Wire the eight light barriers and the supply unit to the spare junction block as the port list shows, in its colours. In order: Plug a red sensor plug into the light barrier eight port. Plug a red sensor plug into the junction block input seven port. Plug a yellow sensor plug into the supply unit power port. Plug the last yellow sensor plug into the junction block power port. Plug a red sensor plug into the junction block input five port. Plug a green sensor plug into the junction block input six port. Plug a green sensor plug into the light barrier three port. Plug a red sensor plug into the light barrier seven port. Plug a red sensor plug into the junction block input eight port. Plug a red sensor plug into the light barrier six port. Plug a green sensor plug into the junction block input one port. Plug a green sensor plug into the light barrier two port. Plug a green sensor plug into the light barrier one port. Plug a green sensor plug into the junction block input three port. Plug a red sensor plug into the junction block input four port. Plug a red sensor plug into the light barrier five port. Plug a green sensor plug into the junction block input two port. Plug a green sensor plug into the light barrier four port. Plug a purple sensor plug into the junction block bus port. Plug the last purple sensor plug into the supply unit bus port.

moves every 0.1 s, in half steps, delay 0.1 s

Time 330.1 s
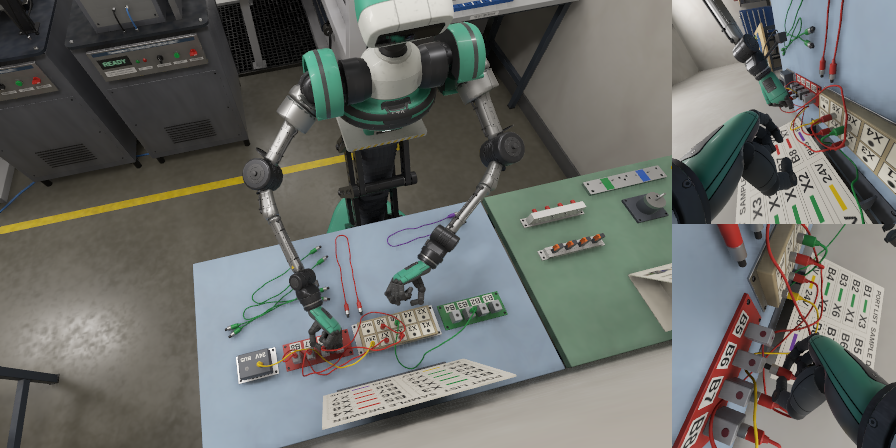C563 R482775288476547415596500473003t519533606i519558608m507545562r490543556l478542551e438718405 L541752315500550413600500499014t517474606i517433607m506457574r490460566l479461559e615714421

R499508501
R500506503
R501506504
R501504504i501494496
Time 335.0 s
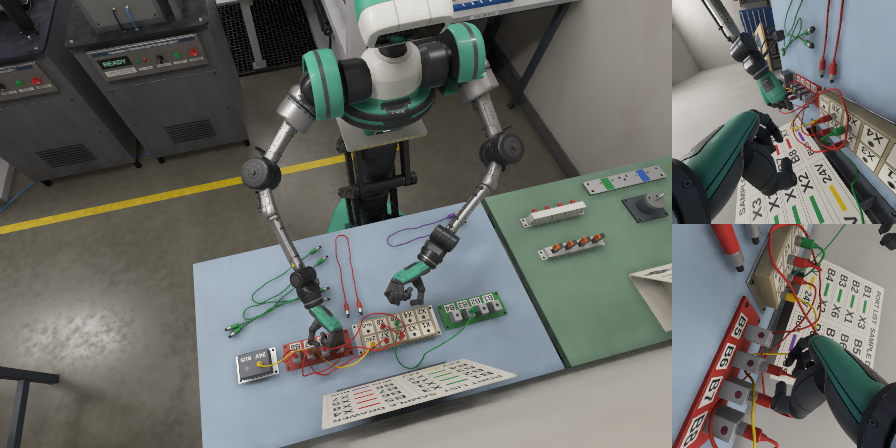C563 R483770290476549416596500473014t517526607i517568607m506543575r490540567l479539559e434716407 L540752315499550413600500499014t517474606i517433607m506457574r490460566l479461559e615714421

R518424559522498494500m500500499r500500499
R523434579526500493500
R524452586527500492500
R521470575522500494500
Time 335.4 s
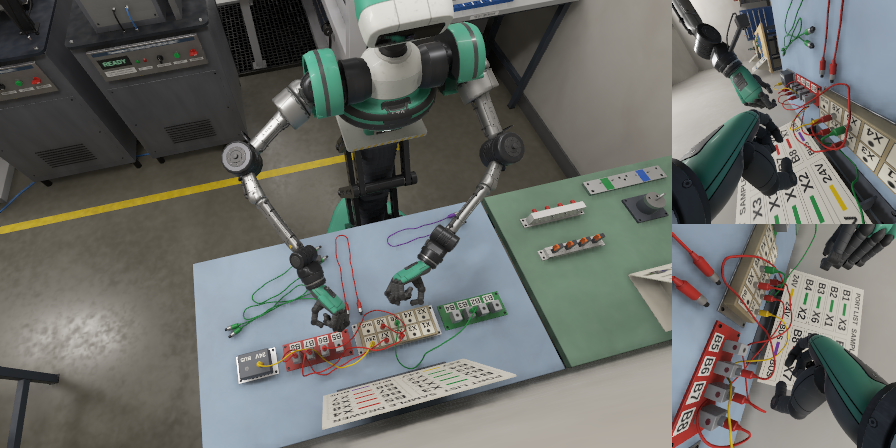C563 R487757305479563425596500473013t517527607i517567607m506543574r490540566l479539559e423702410 L540752315499550413600500499014t517474606i517433607m506457574r490460566l479461559e615714421

R516482550516500497500
R509494525
hold
R501502501
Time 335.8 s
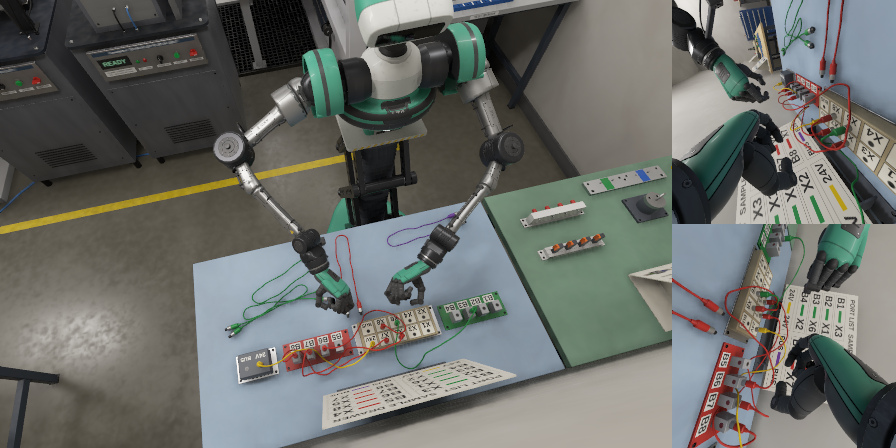C563 R489755312480568430596500472013t517527607i517567607m506543574r490540566l479539559e421699412 L540752315499550413600500499014t517474606i517433607m506457574r490460566l479461559e615714421

hold
hold
B500499499
B500492499
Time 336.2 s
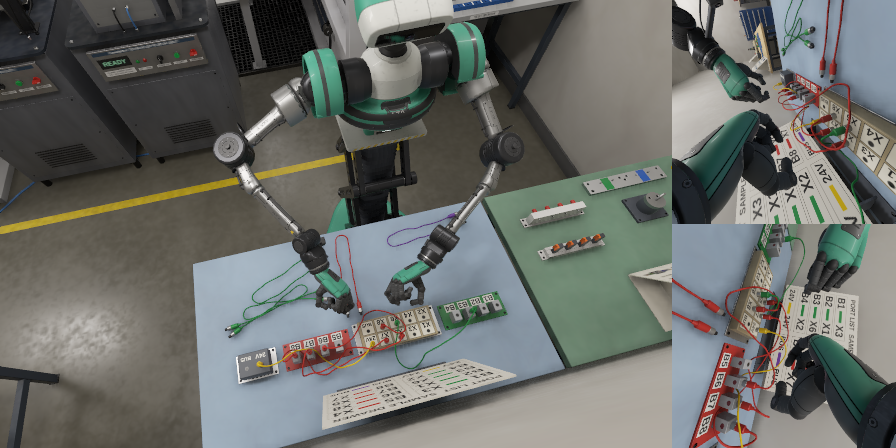C563 R489755312480568430596500472013t517527607i517567607m506543574r490540566l479539559e421699412 L540752315499550413600500499014t517474606i517433607m506457574r490460566l479461559e615714421

B500480499
B501469499
B501464498
B501466498
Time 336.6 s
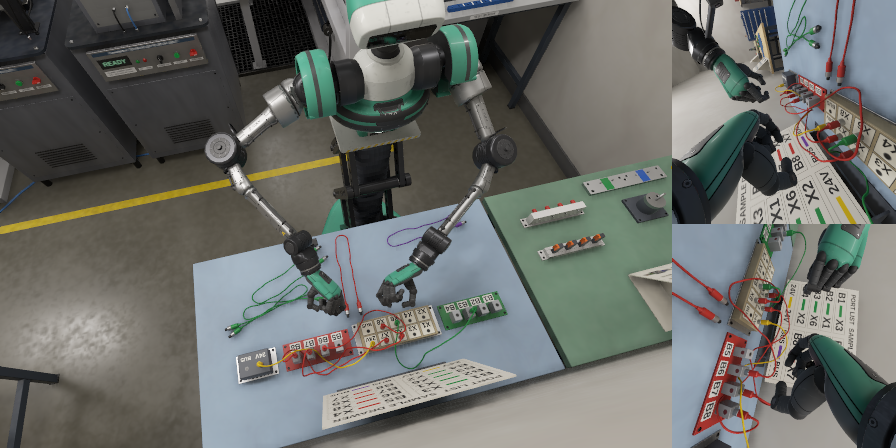C563 R478755310479568430596500472013t517527607i517567607m506543574r490540566l479539559e410699409 L529752312499550413600500499014t517474606i517433607m506457574r490460566l479461559e604714418

B500475499
hold
hold
hold
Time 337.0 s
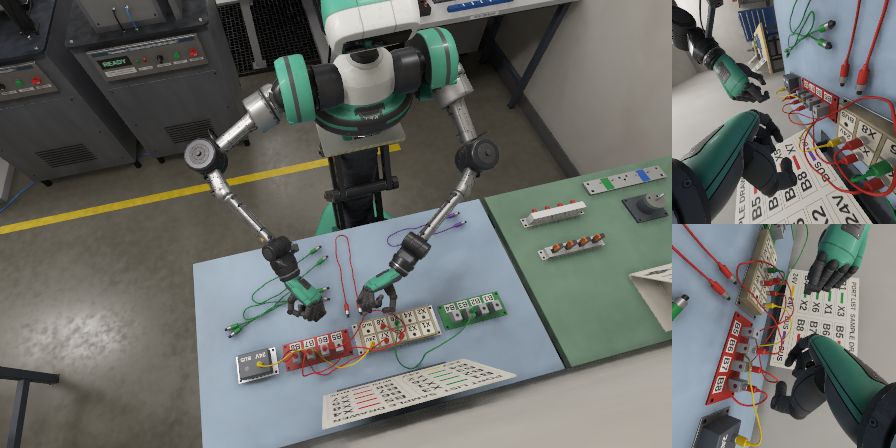C563 R470756308480568430596500472013t517527607i517567607m506543574r490540566l479539559e404699408 L522752310499550413600499499014t517474606i517433607m506457574r490460566l479461559e598714416

hold
hold
hold
hold
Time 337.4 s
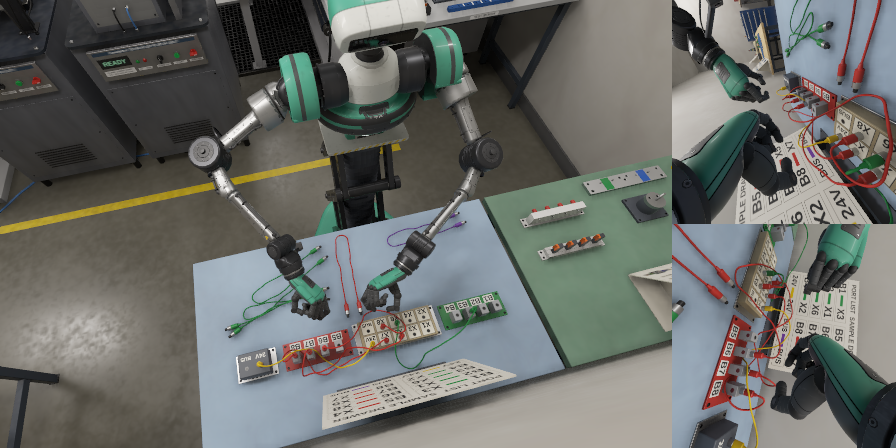C563 R471756308479568430596500472013t517527607i517567607m506543574r490540566l479539559e404699408 L522752311499550413600499498014t517474606i517433607m506457574r490460566l479461559e598714416

L504498502
hold
hold
R499500501
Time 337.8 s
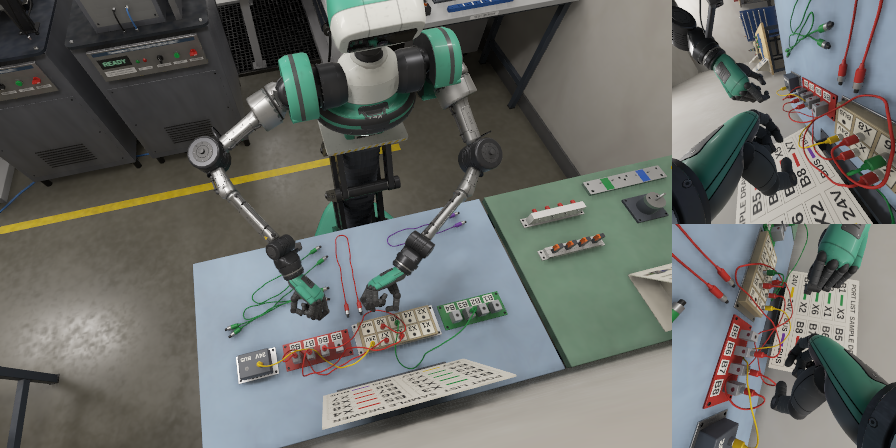C563 R472755308479568430596500472013t517527607i517567607m506543574r490540566l479539559e404699408 L523752311499550413600500499014t517474606i517433607m506457574r490460566l479461559e598714416

R495500510506502497500
R493498522512506495500t500497500i500503500
R489494542522510491500t499491500i499508500
R482494561530514489500t498488504i498513505
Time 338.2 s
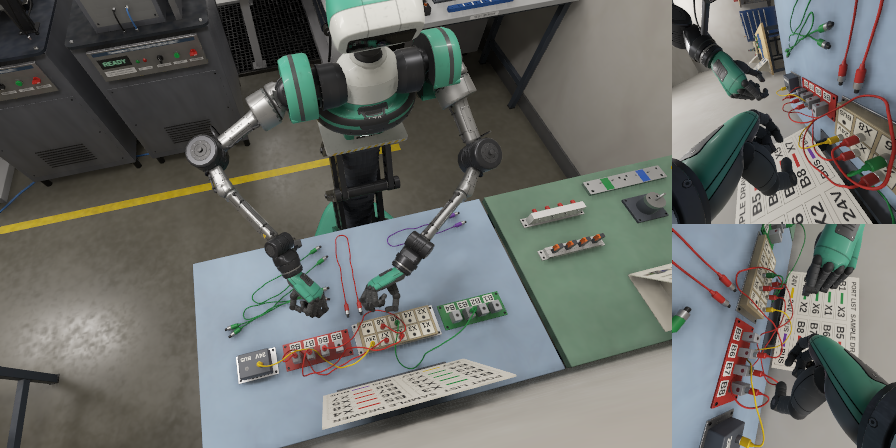C563 R470755313479575437595499468018t517523607i517571607m506543574r490540566l479539559e402697410 L523752311499550413600500499014t517474606i517433607m506457574r490460566l479461559e598714416

R476494578539518484500t497485510i498512509
R471500590546520480500t498490509
R471504596551522476500i500505505
R471508596550522474500
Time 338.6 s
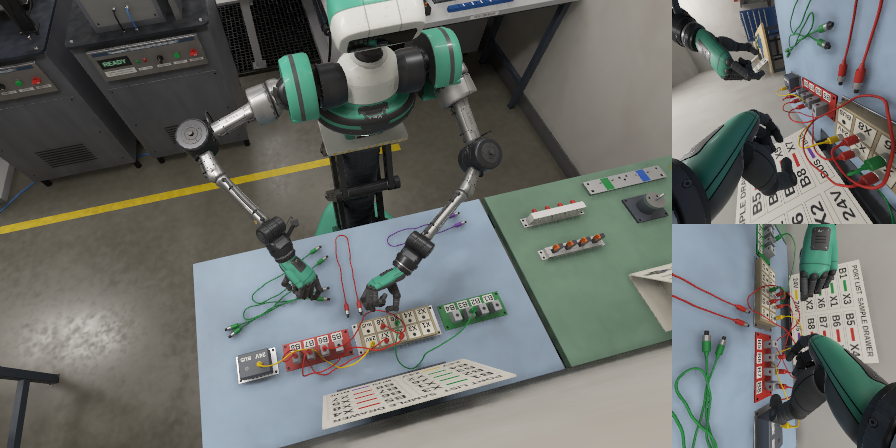C563 R465756332483592465589499455039t514509616i515583617m506543574r490540566l479539559e396688418 L523752311499550413600500498014t517474606i517433607m506457574r490460566l479461559e598714416

R472514595548522473500
R472522595548522470500
R472532592547522469500
R474542588546522467500
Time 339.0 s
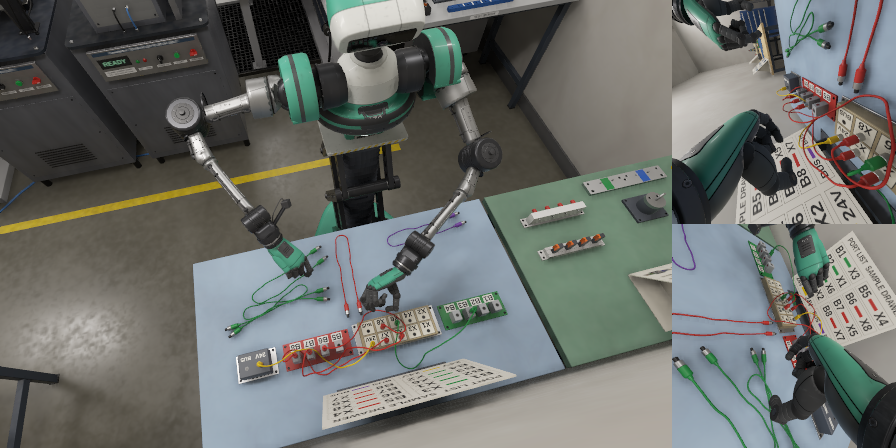C563 R459760353500600499581499441040t515509617i515585618m506543574r490540566l479539559e392678427 L523752311499550413600500498014t517474606i517433607m506457574r490460566l479461559e598714416

R479554578544522466500
R483562568540522464500
R487566555536520468500
R492560539530518471500
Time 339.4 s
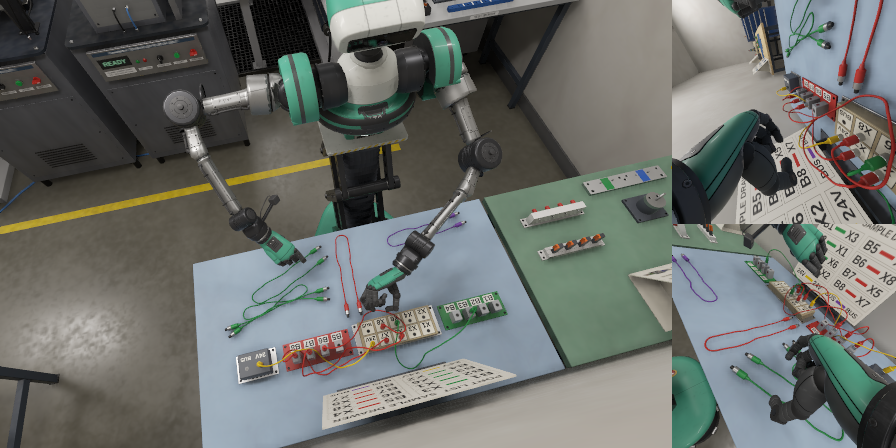C563 R457772368526593525571499429040t515509617i515585618m506543574r490540566l479539559e391677429 L523752311499550413600500499014t517474606i517433607m506457574r490460566l479461559e598714416

R499546525521512479500
R501530513512508487500
R500514506506504495500
hold
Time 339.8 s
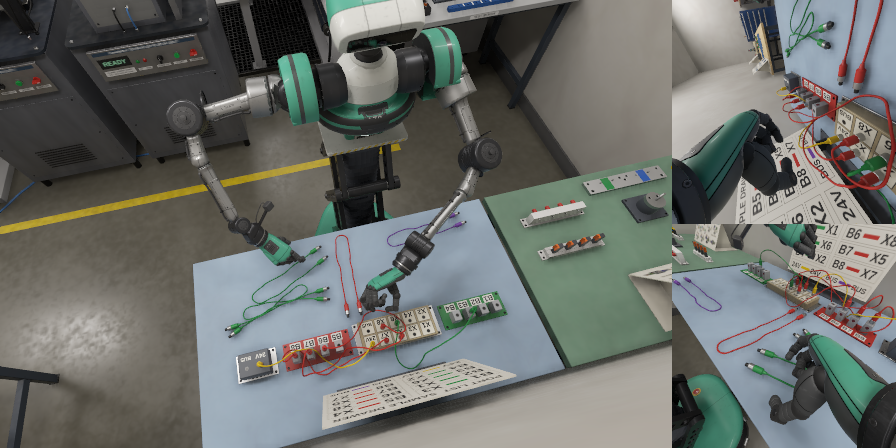C563 R457779372538587532566500425040t515509617i515585618m506543574r490540566l479539559e392681427 L523752311499550413600500499014t517474606i517433607m506457574r490460566l479461559e598714416

R501500501
hold
R501502501
R507508507500502500500
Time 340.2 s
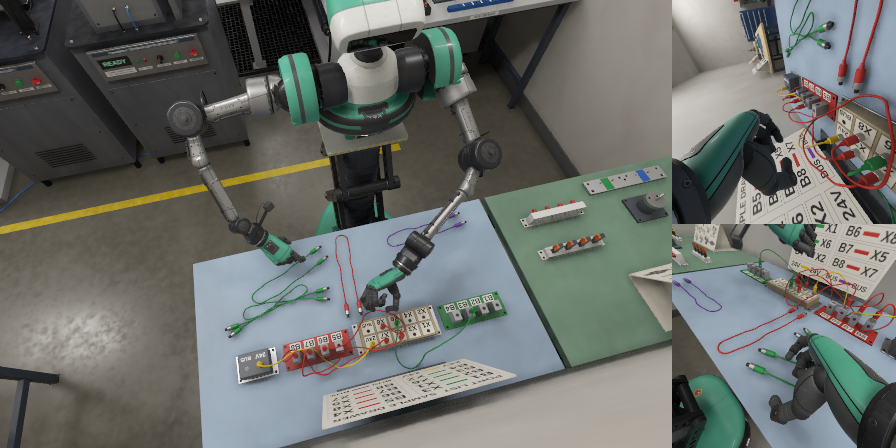C563 R457779372538587533566500425040t515509617i515585618m506543574r490540566l479539559e392682427 L523752311499550413600500499014t517474606i517433607m506457574r490460566l479461559e598714416

R515516516501504499500
R528526528501506499500
R538534536500508500500
R539538538499510501500
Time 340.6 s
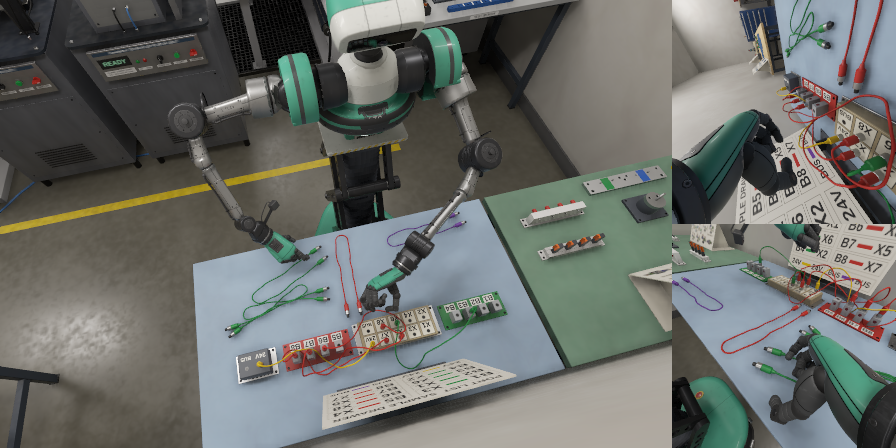C563 R462784377539586532562500422040t515509617i515585618m506543574r490540566l479539559e392683426 L523752311499550413600500499014t517474606i517433607m506457574r490460566l479461559e598714416

R531538531500508500500
R519536518500506500500
R511532506
R509524492
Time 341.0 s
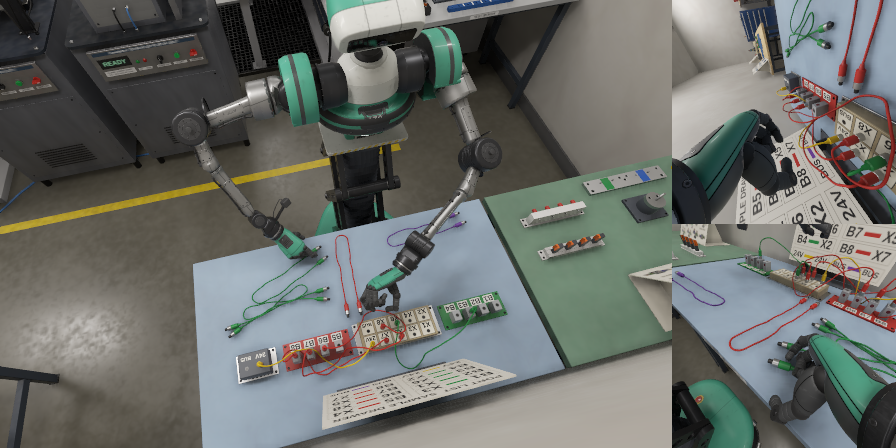C563 R467792382541586530559500419040t515509617i515585618m506543574r490540566l479539559e393688424 L523752311499550413600500499014t517474606i517433607m506457574r490460566l479461559e598714416

R512514484
R518510476
R521508470t497501501i499503501
R521504470t496502501i498504501
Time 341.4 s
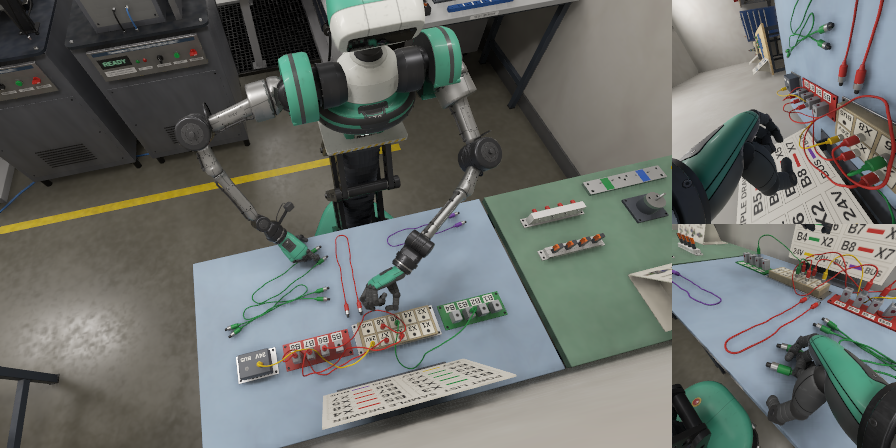C563 R470793378541586530559500419041t518507617i516582617m506543574r490540566l479539559e395691422 L523752311499550413600500499014t517474606i517433607m506457574r490460566l479461559e598714416

R517498474t496504497i498501496
R507486483t498511490i500494490
R495474494t500513490i502489491
R486470499t502511493i502489495
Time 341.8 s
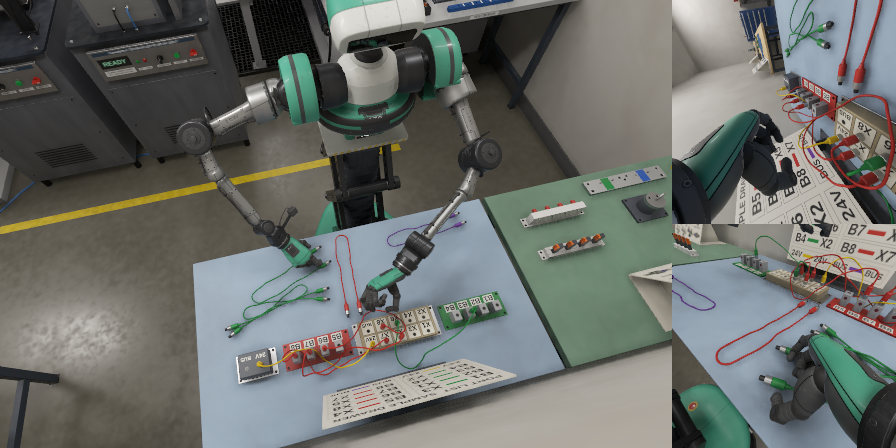C563 R472790374540586530559500419028t516517609i516576609m506543574r490540566l479539559e395691421 L523752310499550414600500499014t517474606i517433607m506457574r490460566l479461559e598714416

R479474497t501505499i500499500
R476480494t500508498i501492497m500500499r500500498l500500499
R478482493t499498500i500497500m500500501r499500500l500500501
R476482492t500500499m500500501r500500501l500500501
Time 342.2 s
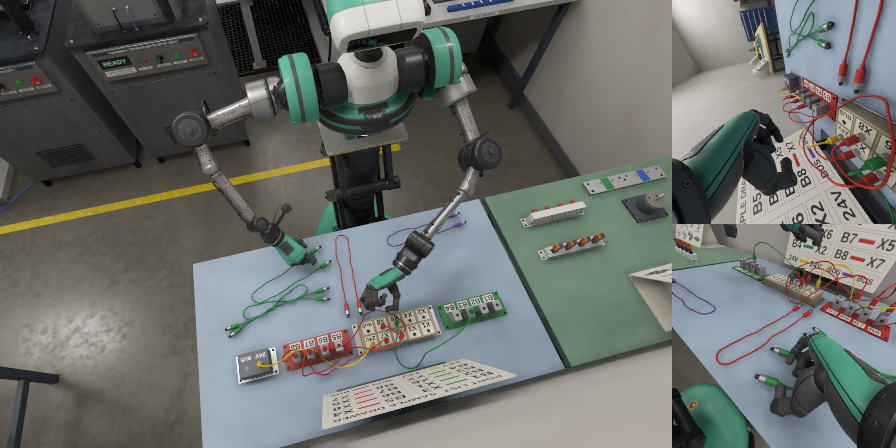C563 R467786373540587529559500419016t516524606i517568607m506543574r490540565l479539559e393687424 L523752311499550413600500499014t517474606i517433607m506457574r490460566l479461559e598714416

R478482493t501499500i500500501r500500501l500500501
R482486495t501507498i501492497m500500498r500500498l500500498
R489490497t500502500i500500499m500501500r500500499l501500500
R493494498
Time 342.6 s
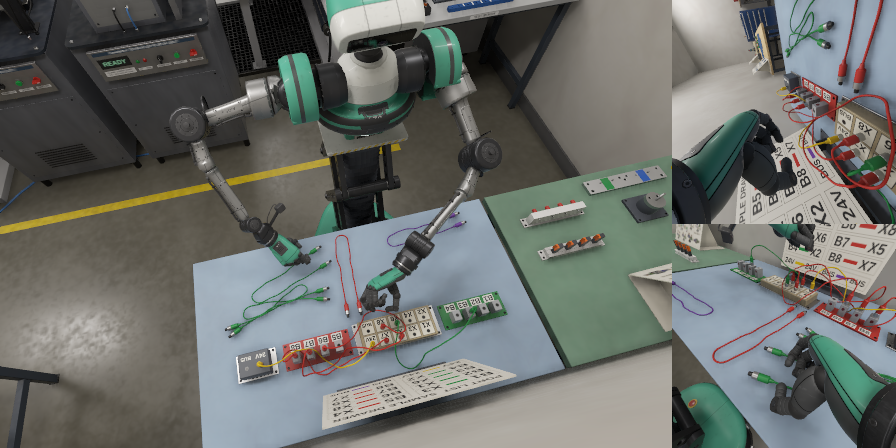C563 R463783372541587529559500419012t517527605i518565606m506543573r490540565l479539559e393684425 L523752311499550413600500499014t517474606i517433607m506457574r490460566l479461559e598714416

Rt500498501i499505501m500500501r500500501l500500501
R500500500
hold
hold
hold
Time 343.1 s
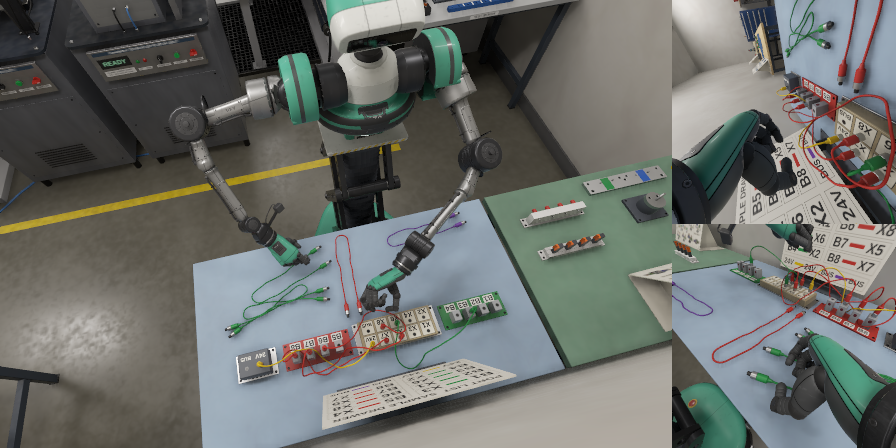C563 R463783372541587530559500419017t517525606i517570607m506543574r490540566l478539560e393684425 L523752311499550413600500499014t517474606i517433607m506457574r490460566l479461559e598714416

R509510508
R520520514
R533534522
R537542523500498500500
R529544520
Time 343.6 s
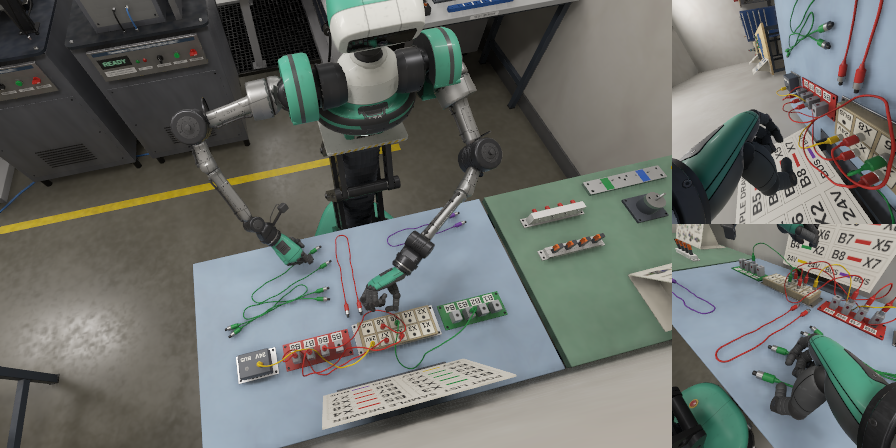C563 R468788375541586530559500419017t517525606i517570607m506543574r490540566l478539560e394689423 L523752311499550413600500499014t517474606i517433607m506457574r490460566l479461559e598714416

R515540511
R505530503
R501520501
hold
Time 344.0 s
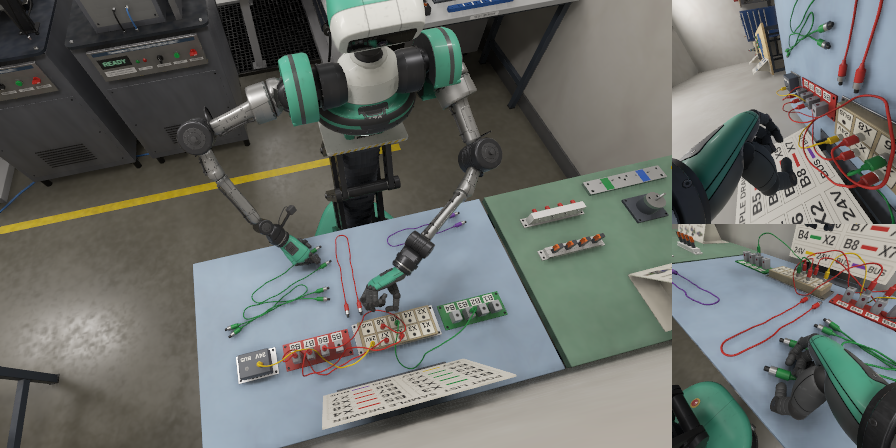C563 R471795377540586530560500420017t517525606i517570607m506543574r490540566l478539560e395693421 L523752311499550413600500499014t517474606i517433607m506457574r490460566l479461559e598714416

hold
Rt499504501i500496501
hold
Ri500496501
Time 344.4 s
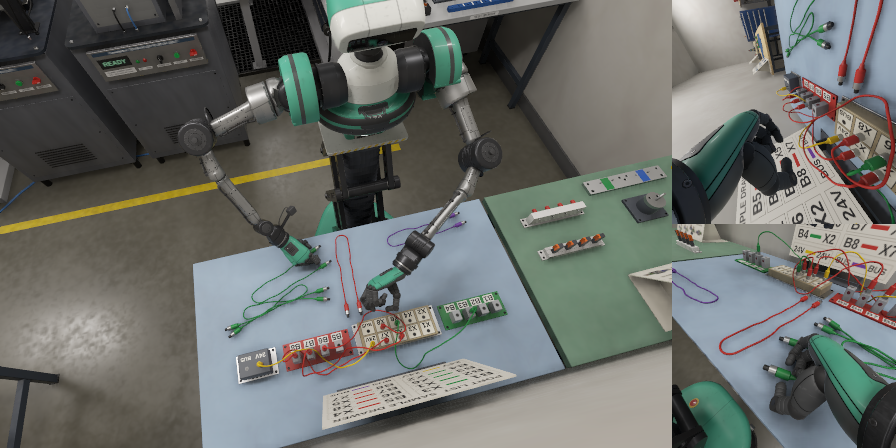C563 R471795377540586530560500420014t518526606i517568607m506543574r490540566l478539560e395693421 L523752311499550413600500499014t517474606i517433607m506457574r490460566l479461559e598714416

R501506501t499503500i500495500
hold
Ri500495500
Rt499502501i500496501
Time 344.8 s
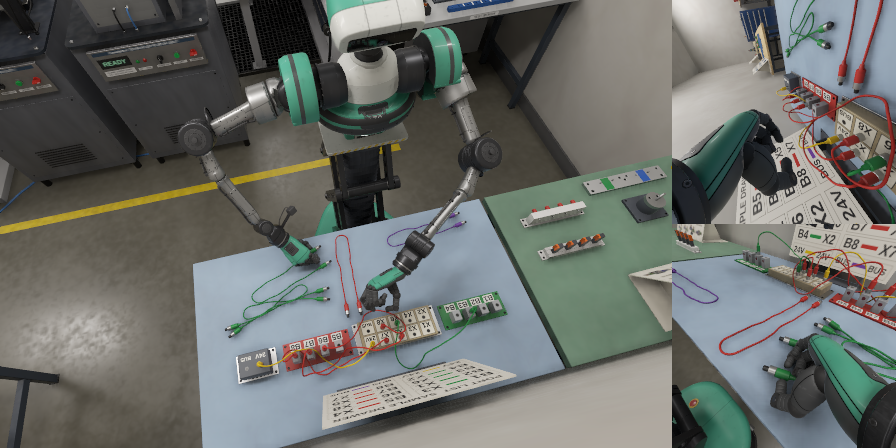C563 R471795377540587530560500420009t518529606i518563607m506543574r490540566l478539560e395693421 L523752311499550413600500499014t517474606i517433607m506457574r490460566l479461559e598714416

Rt499503501i500496501
Rt499503501i500496501
Rt499504500i500495500
Rt499499500i500499500
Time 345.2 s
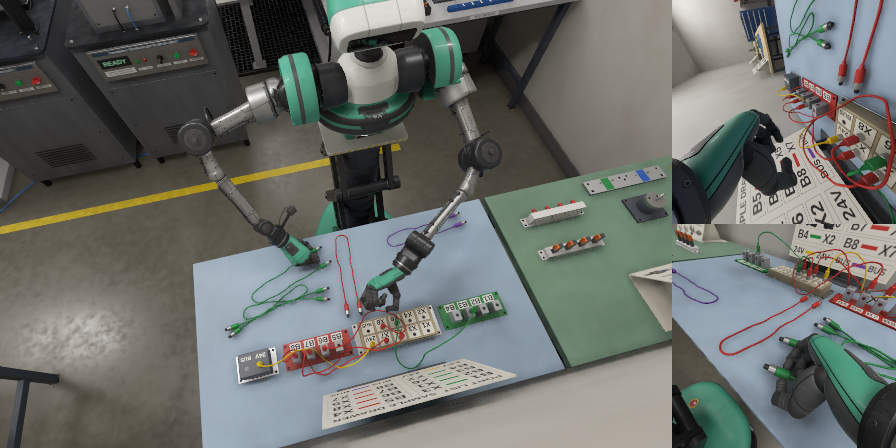C563 R471795377540587530560500420004t518531606i518559608m506543574r490540566l478539560e395693421 L523752311499550413600500499014t517474606i517433607m506457574r490460566l479461559e598714416

Rt500504498i501496498m500500499r500500499l500500499
Rt500509496i502492495m500500497r500500497l501500497
Rt500513495i502489494m500500497
Rt500511495m500500497r500500497l501501497
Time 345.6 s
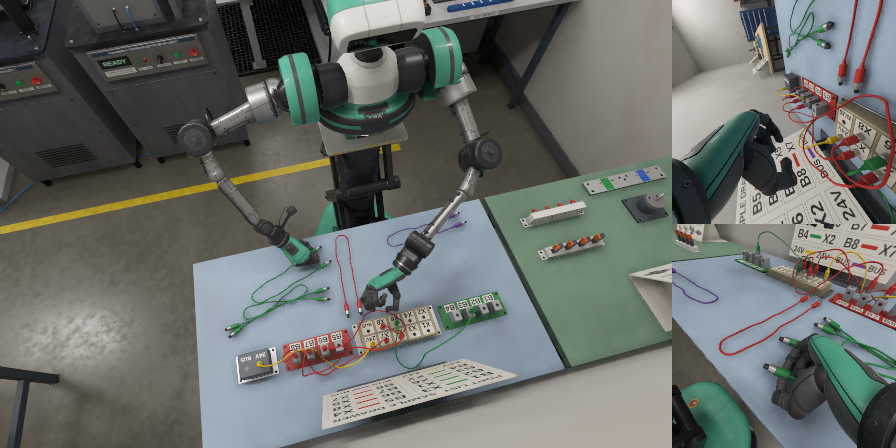C563 R471795377540586530559500420002t519533605i519558607m506543572r490540564l479539558e395693421 L523752311499550413600500499014t517474606i517433607m506457574r490460566l479461559e598714416

Rt500512495i502488494m500500497r500500497l501500498
Ri502488495m500500497l500500498
Rm500500497r500500497l500500498
hold
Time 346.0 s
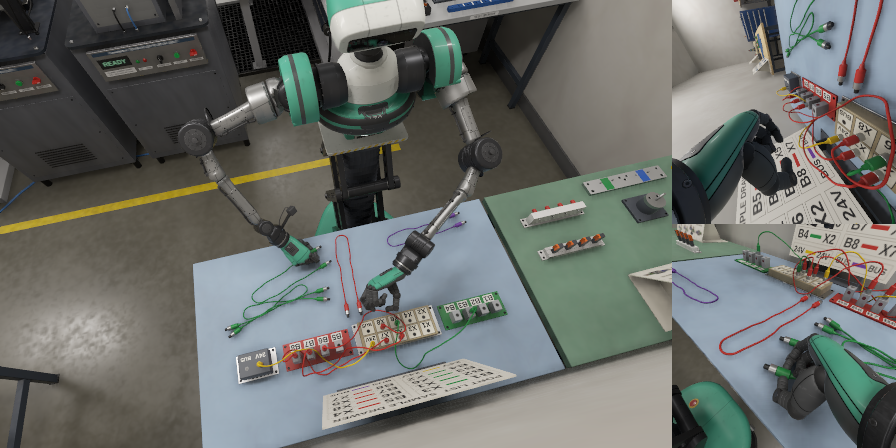C563 R471795377540586530559500420001t518534605i518558607m506543568r490540561l479540555e395693421 L523752311499550413600500499014t517474606i517433607m506457574r490460566l479461559e598714416

Rm500500497r500501497l500501498
R500504503
hold
R500502503m500501498r500501498l500501498
R500498503
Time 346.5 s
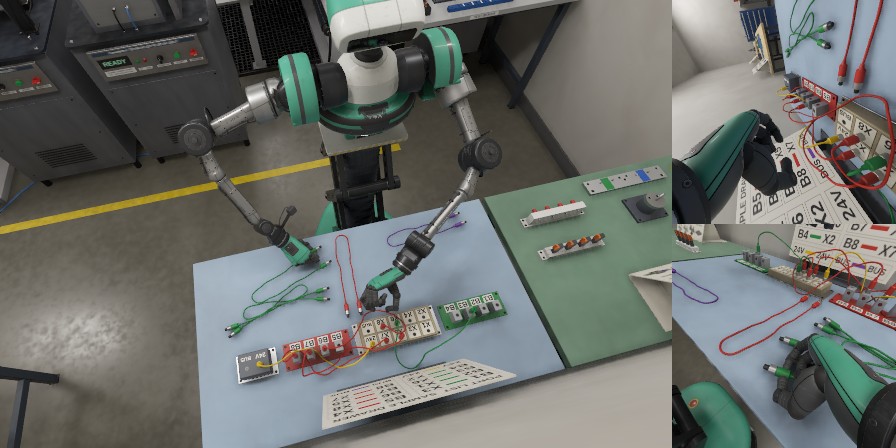C563 R471795377541587530559500420001t518534606i518558607m506543565r490541558l478541553e395693421 L523752311499550413600500499014t517474606i517433607m506457574r490460566l479461559e598714416

R501490501
R501478501i502488493m500501499r499502499
R500464500t501507496i502491495
R499454501t501504498i501494497
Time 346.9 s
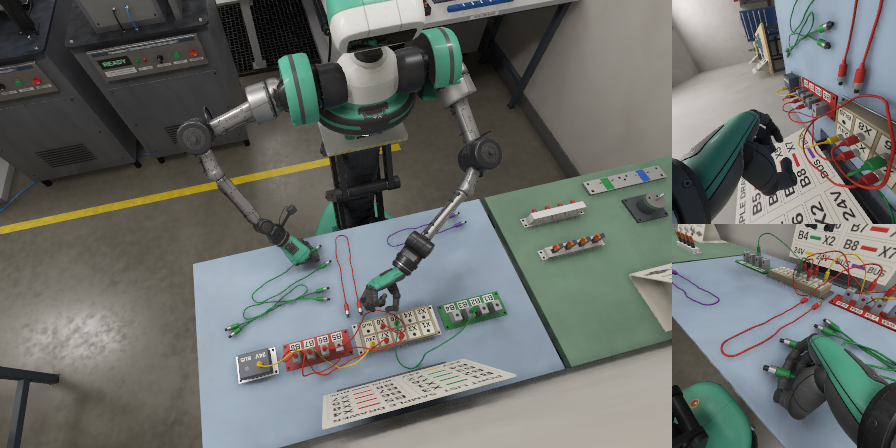C563 R471793377540586530560500420002t518534606i518558608m506545563r490542556l478542551e394690422 L523752311499550413600500499014t517474606i517433607m506457574r490460566l479461559e598714416

R500452500
R500462500
R500476500
hold
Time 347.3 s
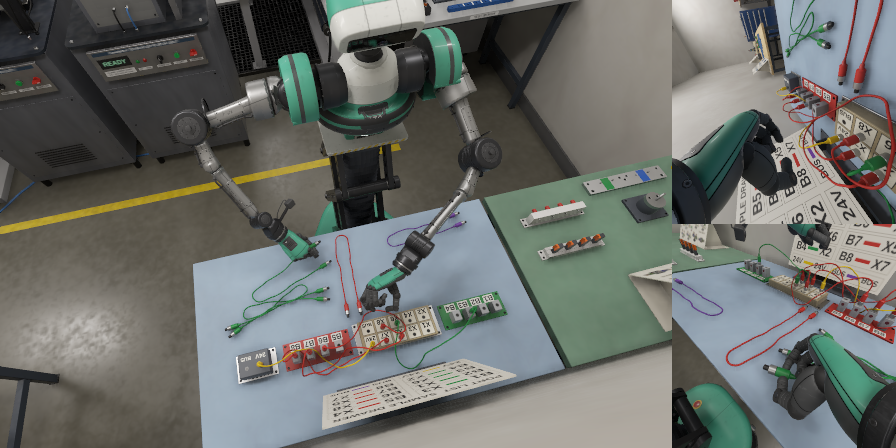C563 R471784377540587530560500420003t518534606i518558608m506545563r490543556l478542551e393685425 L523752311499550413600500499014t517474606i517433607m506457574r490460566l479461559e598714416

hold
hold
hold
hold
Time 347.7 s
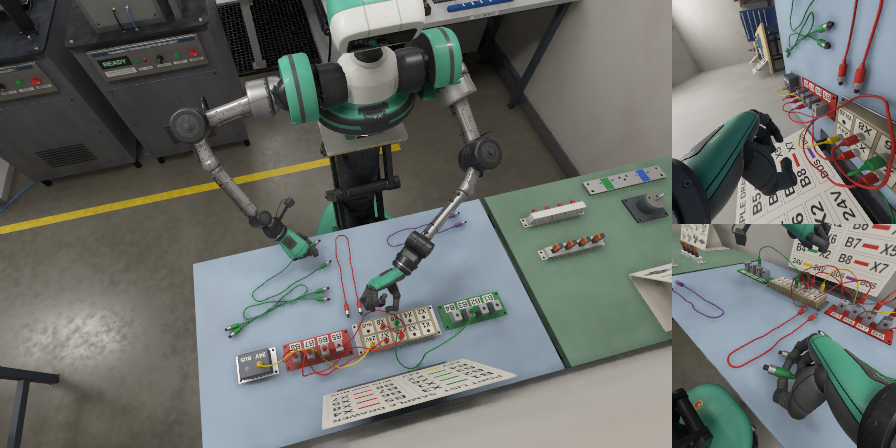C563 R471783377540586530560500420003t518534606i518558608m506545563r490543556l478542551e393685425 L523752311499550413600500499014t517474606i517433607m506457574r490460566l479461559e598714416

R501500499
hold
R501498499
hold
